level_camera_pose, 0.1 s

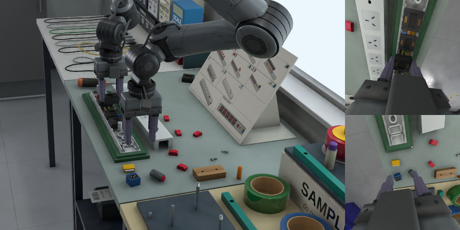R -49 679 1237, 0 100 0, 94 0 34, 55. L -156 710 1550, -1 100 0, -94 0 -33, 43. Base. Camera 786, 2 44 90, 100 -5 0
R488670559500600500594500534055 L461678638499600500406500467043 B500500500

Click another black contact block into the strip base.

L460679638499600500406500467033
